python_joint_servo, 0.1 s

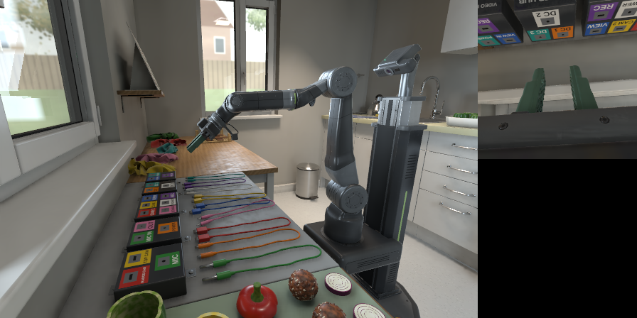R joints 9 17 75 9 41 168, 646 -140 933, 74 -2 -67, 3 100 0, 28. Torso joints 148. Base. Camera 712 714 1103, -27 -93 -25, -96 28 -2
arm.servo_j([0.164, 0.298, 1.303, 0.151, 0.713, 2.939])
arm.gripper.move(0.028)
torso.move(0.148)
base.move(0.000, 0.000, 0.000)

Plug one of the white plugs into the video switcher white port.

arm.servo_j([0.164, 0.296, 1.293, 0.149, 0.726, 2.942])
torso.move(0.123)
base.move(0.000, 0.000, -0.001)
